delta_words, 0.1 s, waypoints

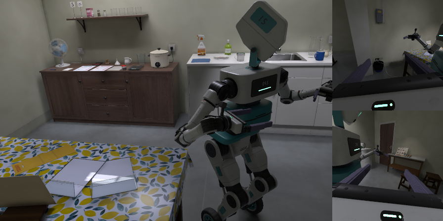R 390 499 1070, 92 7 38, 37 8 -92, 128. L 853 546 1311, -56 7 -83, -82 -17 54, 128. Base. Camera 825, -2 38 92, 100 6 0

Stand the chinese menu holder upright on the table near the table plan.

R right 0 tipaway 0 L left 1 tipaway 0 B622488389
